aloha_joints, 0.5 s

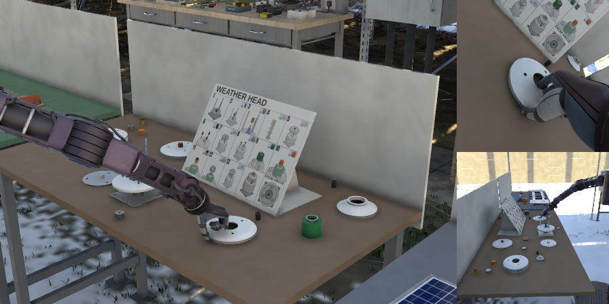R joints 73 46 -112 62 99 -16 -4, 597 -291 14, 2 1 -100, 95 31 2, 19, tips 14 29 105, 13 85 104, 5 36 62, -9 34 56, -18 33 50. Torso joints 759. Base. Camera 26 -1585 791, 40 84 -36, 90 -44 -1
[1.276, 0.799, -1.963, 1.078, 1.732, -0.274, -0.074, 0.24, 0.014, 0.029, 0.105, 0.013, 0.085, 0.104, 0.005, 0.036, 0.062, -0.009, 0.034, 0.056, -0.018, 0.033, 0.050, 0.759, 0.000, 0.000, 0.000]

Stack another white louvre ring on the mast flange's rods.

[1.333, 0.827, -1.995, 1.138, 1.676, -0.290, 0.003, 0.03, 0.013, 0.043, 0.101, 0.013, 0.079, 0.105, 0.005, 0.036, 0.062, -0.009, 0.033, 0.056, -0.018, 0.033, 0.050, 0.759, 0.000, 0.000, 0.000]
